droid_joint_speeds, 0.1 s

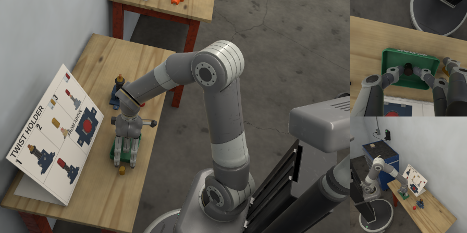R joints 29 21 11 125 -17 39 -134, 463 -139 836, 0 0 -100, -36 93 0, 21, tips 0 -24 175, 30 94 177, 0 20 177, -30 96 176. Torso joints 685. Base. Camera 172 522 1917, 12 -63 -77, -92 -37 15

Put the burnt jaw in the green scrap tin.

[0.05, -0.19, 0.05, -0.04, 0.00, 0.27, -0.14, 0.82, 0.000, -0.017, 0.000, 0.000, 0.000, 0.000, 0.000, 0.020, 0.000, 0.000, 0.000, 0.000, 0.000, 0.000, 0.000, 0.00]
